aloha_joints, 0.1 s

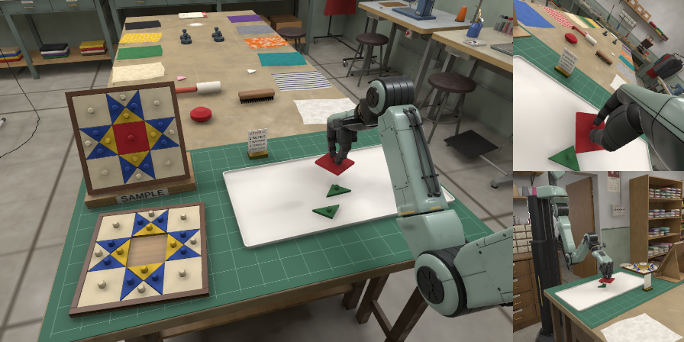R joints 34 16 112 0 -91 -1, 556 -304 88, 0 -1 -100, 83 -56 0, 1, tips 20 42 148, 22 70 150, 8 53 77, -14 51 67. Torso joints 653. Base. Camera 245 339 583, 53 -57 -63, -73 -69 0
[0.602, 0.283, 1.960, -0.001, -1.593, -0.015, 0.01, 0.020, 0.042, 0.148, 0.022, 0.070, 0.150, 0.008, 0.053, 0.077, -0.014, 0.051, 0.067, 0.653, 0.000, 0.000, 0.000]

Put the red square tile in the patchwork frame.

[0.516, 0.256, 1.996, 0.017, -1.603, -0.024, 0.00, 0.020, 0.051, 0.146, 0.023, 0.062, 0.147, 0.008, 0.053, 0.076, -0.014, 0.051, 0.067, 0.653, 0.000, 0.000, 0.000]
